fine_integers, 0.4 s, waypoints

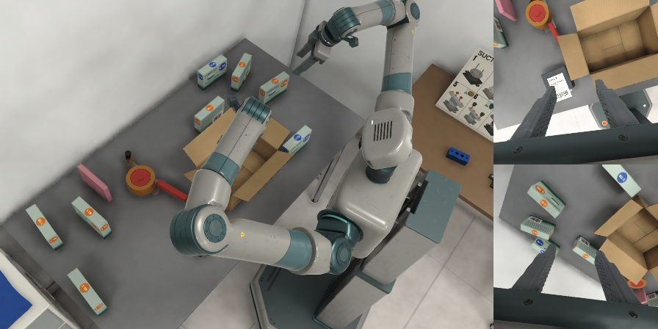R 454 -332 429, 41 0 -91, -32 94 -14, 66. L 450 128 428, 21 0 -98, -33 -94 -7, 66. Base. Camera 125 760 1574, 20 -48 -86, -85 -51 8
45386,-33234,42938,-4838,26829,-974,6599,44995,12810,42807,-30423,5281,-3268,6597,0,0,0

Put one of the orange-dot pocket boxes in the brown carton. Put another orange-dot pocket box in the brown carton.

52193,-36778,36798,742,28051,-805,6599,49988,24178,36600,-30605,5071,-2491,6597,0,0,0
